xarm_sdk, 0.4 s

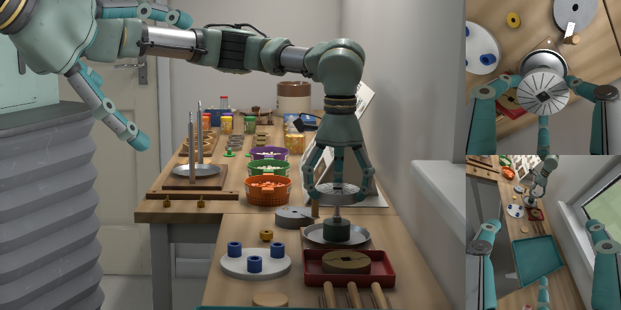R 455 -126 1199, 27 81 -51, 96 -27 8, 142, tips 0 -82 147, 71 41 147, -71 41 147. L 511 429 934, 0 0 -100, -29 96 0, 77, tips 0 46 146, 41 -23 146, -41 -23 146. Base. Camera 881 -715 1277, -45 87 -22, 89 46 -1
right.set_servo_cartesian([455.0, -126.0, 1199.2, 171.5, -58.7, 81.7])
right.set_gripper_position(850)
right.move_thumb(0.0, -81.8, 146.7)
right.move_index(70.7, 40.8, 146.7)
right.move_middle(-70.7, 40.8, 146.7)
left.set_servo_cartesian([510.6, 428.8, 934.1, 179.8, -0.1, -162.9])
left.set_gripper_position(461)
left.move_thumb(0.0, 45.9, 146.4)
left.move_index(40.6, -22.8, 146.3)
left.move_middle(-40.7, -23.4, 146.3)
base.move(0.0, 0.0, 0.0)

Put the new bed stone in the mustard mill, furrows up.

right.set_servo_cartesian([454.7, -125.8, 1199.3, 171.3, -58.7, 81.8])
left.set_servo_cartesian([510.4, 428.9, 896.2, 179.8, 0.0, -163.0])
left.set_gripper_position(371)
left.move_thumb(0.0, 23.9, 141.4)
left.move_index(11.1, -7.3, 137.3)
left.move_middle(-11.4, -7.5, 137.3)
